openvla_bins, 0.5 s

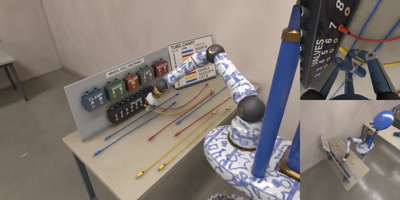R -10 46 1373, -31 51 80, 59 77 -26, 15, tips 0 28 102, 9 0 142, -9 0 142. Base. Camera 814, -9 -85 -51

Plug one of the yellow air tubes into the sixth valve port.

120 130 137 123 133 127 0 128 128 128 128 128 128 128 128 128 128 128 128
